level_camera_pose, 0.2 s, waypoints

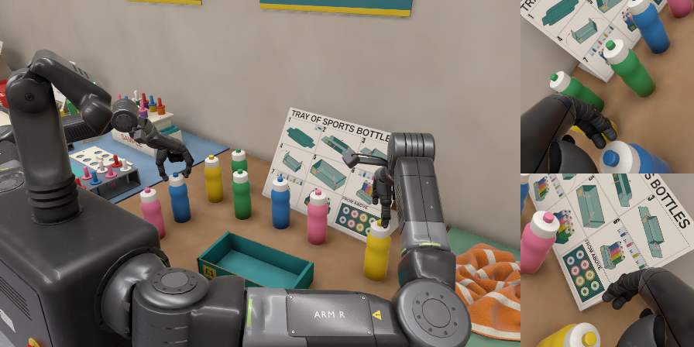R 252 512 752, 0 100 0, 12 0 99, 73, tips 15 3 125, 23 91 126, 6 91 126, -10 41 66, -21 39 60. L -266 545 1020, 0 100 0, -92 0 -39, 41, tips 15 -17 125, 23 -73 126, 6 -73 125, -10 -40 66, -21 -39 60. Base. Camera 699, -2 48 88, 100 4 0
R563628438500600500512500599073t500500500i500500500m500500500r500500500l500500500 L433636505500600500408500461041t500500500i500500500m500500500r500500500l500500500 B500500500

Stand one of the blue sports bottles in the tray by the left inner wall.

Rl501500500 L433639505500600500408500460020t502472492i499516496m500515495r500500497l501500497 B499500500
